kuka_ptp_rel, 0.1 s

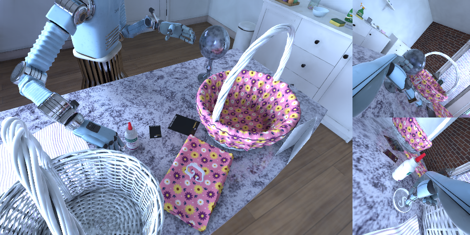R joints -16 49 43 95 74 -65 -43, 366 -582 43, -7 -19 -98, 98 17 -10, 8, tips 17 66 127, 16 111 127, 7 70 82, -10 64 71, -21 60 63. L joints -7 17 -7 142 32 -35 69, 454 67 205, 26 -96 -14, -97 -25 -8, 108, tips 16 -23 126, 25 -155 127, 7 -155 127, -11 -156 122, -28 -156 103. Torso joints 317. Camera 677 -944 702, -14 67 -73, 96 26 6

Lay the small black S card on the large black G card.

R: PTP_REL {A1 -0.25, A2 0.82, A3 0.81, A4 0.58, A5 0.45, A6 -0.83, A7 0.89}
R: GRIP(6.0)
